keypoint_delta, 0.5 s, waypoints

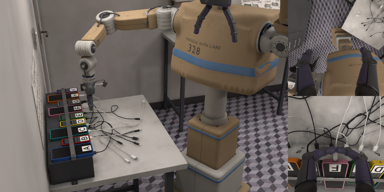R -273 771 1436, -3 100 0, 27 0 -96, 0, tips 0 -8 130, 0 7 131. L 232 311 1094, 0 100 0, -72 0 69, 126, tips 0 75 146, 0 -74 147. Base. Camera 870, -1 44 90, 100 2 0

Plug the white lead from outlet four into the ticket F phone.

R491495497498499504501499495t500514490i500478484 L501500500 B500500500
